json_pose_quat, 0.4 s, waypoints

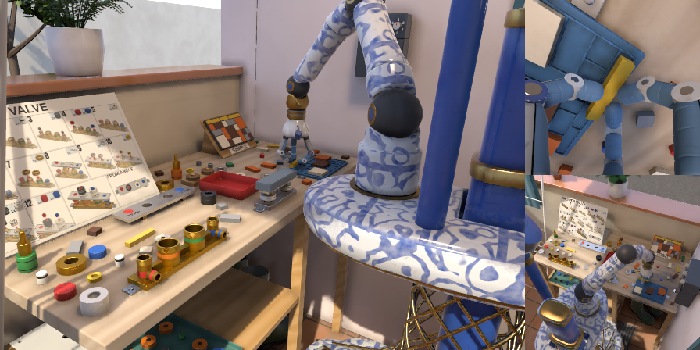R 417 -264 805, -1 0 -100, 100 1 -1, 14, tips 0 -19 132, 12 8 132, -10 7 131. Base. Camera -123 893 1193, 47 -82 -32, -86 -50 3
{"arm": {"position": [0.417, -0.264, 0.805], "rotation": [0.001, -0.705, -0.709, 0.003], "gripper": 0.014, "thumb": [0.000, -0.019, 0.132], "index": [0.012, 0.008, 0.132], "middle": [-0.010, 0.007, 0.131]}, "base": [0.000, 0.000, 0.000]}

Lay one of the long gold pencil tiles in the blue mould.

{"arm": {"position": [0.418, -0.264, 0.794], "rotation": [0.000, -0.711, -0.703, 0.003], "gripper": 0.000, "thumb": [0.000, -0.015, 0.130], "index": [0.012, 0.005, 0.131], "middle": [-0.010, 0.003, 0.130]}}
